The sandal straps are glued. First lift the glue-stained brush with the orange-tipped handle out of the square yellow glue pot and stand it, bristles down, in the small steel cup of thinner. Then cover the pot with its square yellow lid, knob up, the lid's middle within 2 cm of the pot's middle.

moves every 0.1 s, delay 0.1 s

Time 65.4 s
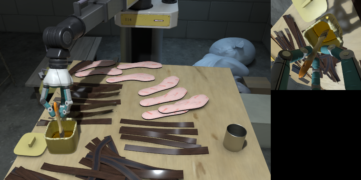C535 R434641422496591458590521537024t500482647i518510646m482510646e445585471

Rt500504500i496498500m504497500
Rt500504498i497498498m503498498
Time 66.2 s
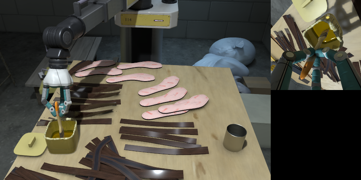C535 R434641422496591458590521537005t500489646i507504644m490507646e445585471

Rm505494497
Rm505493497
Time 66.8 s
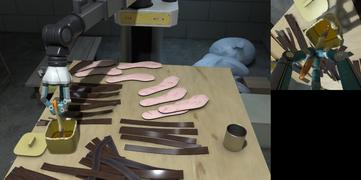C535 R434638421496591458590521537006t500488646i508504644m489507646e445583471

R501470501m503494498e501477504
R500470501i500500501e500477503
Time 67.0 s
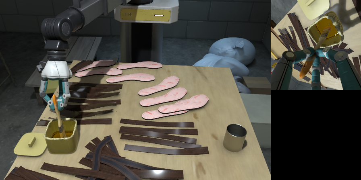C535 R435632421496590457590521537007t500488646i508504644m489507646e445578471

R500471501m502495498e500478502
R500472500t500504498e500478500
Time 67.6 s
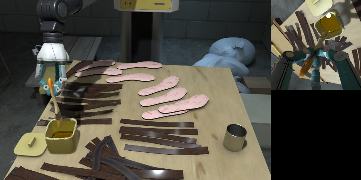C535 R434618422496591458590521537008t500487647i508505645m489506646e445563471

Rt500503498
hold
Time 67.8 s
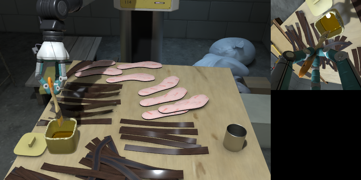C535 R435617421496591458590521537008t500488647i508505645m488506646e445561471

hold
R501499501t500505498i498499499m505495497
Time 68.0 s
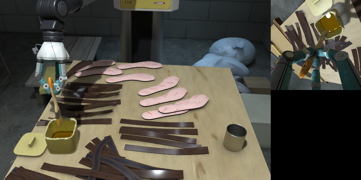C535 R435618421496591458590521537007t500488646i508504644m489507646e445562471

R505499501500499500500t500507497i495497498m507493496
R510499501i494497497m508492495
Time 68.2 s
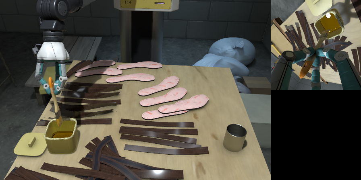C535 R435618422496591458590521538007t500488646i508504644m489507646e445562471

R520499501500499501500t500507496
R531499501499498501500t500507497i496498498m507493496
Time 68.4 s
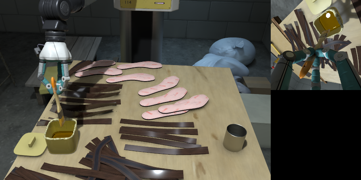C535 R437618422497591458590521538006t500488646i507504644m489506646e447562471

R542498501499497501500t500504498i500500499m504495497
R549498501499496501500
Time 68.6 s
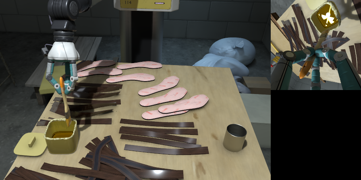C535 R443618422497591458589522539005t500488646i507504644m489506646e452562472

R553498501500496501500
R555499501500496500500
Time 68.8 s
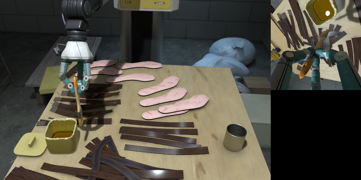C535 R456617422497590457588523542006t500488646i507504644m489506646e461562472

R555499501499496500500t500506498i498499500m505494497
R555499501499496500500t500506497i497498499m506493496
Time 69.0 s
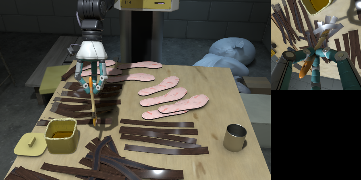C535 R468617422498590457586523545006t500488646i508504643m489506646e471562473

R555499501499496501500
R555499501499496501500
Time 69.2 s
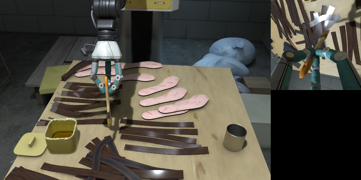C535 R479617422499590457585524547006t500488646i507504644m489506646e481562474

R555499501499496500500i499499499m505494496
R555498501500496500500t500505498m504494497
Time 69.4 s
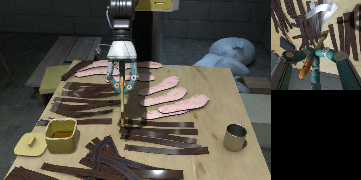C535 R491617422499590456583525549006t500488646i507504644m489506646e490562474

R555498501500496501500i500499500
R556499501499496501500
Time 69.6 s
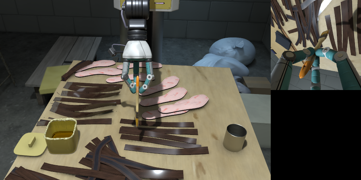C535 R503617422500590456582525552006t500488646i507504644m489506646e500562474

R555499501499496500500i499499499
R555499501499496500500
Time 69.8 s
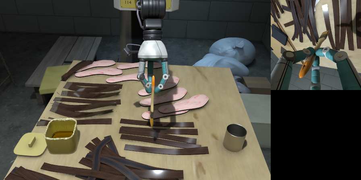C535 R515617422501589455580526554006t500488646i508504644m489506646e510562475

R555498501500496500500
R556498501500496501500
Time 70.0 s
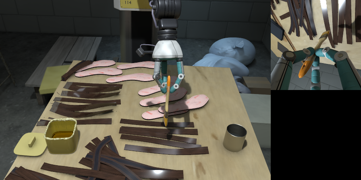C535 R527617422502589455578527556006t500488646i507504644m489506646e519562475

R555499501499496501500
R555499501499496500500
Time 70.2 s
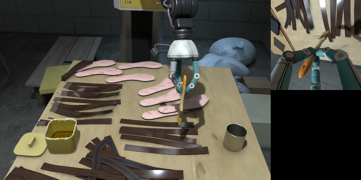C535 R538617422502589455577527558006t500488646i507504643m489506646e529562475

R555499501499496500500
R556498501500496500500
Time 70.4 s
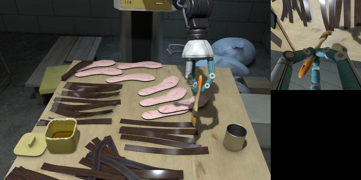C535 R550617422503589454575528560006t500488646i507504643m489506646e539562475

R555499501500496501500
R552499501499497501500
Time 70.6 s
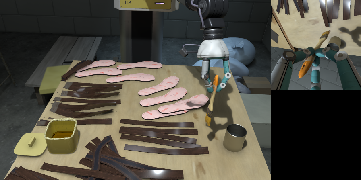C535 R562616423504589455573528562006t500488646i507504643m489506646e549562474

R547499501499497500500
R541499501500497500500
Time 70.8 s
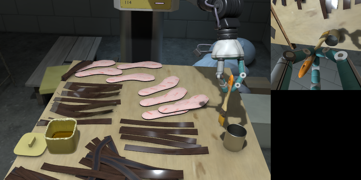C535 R573616423504589454571530563006t500488646i507504643m489506646e559562474

R533499501500497500500
R526499501
